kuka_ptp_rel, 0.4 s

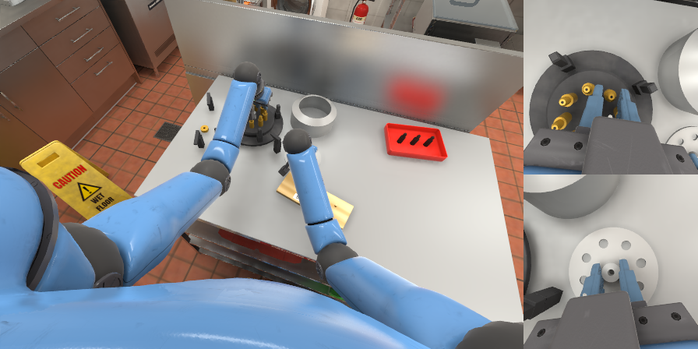R joints -27 21 90 -21 -88 41, 614 -32 924, 50 -15 -86, -29 -96 0, 25. L joints -4 41 68 4 -81 -7, 763 152 987, 47 -10 -88, -20 -98 0, 24. Torso joints 696. Base. Camera 97 14 1606, 50 11 -86, 21 -98 0

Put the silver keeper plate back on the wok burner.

R: GRIP(15.8)
L: PTP_REL {A1 -0.14, A2 1.20, A3 1.56, A4 -0.70, A5 -3.17, A6 1.79}
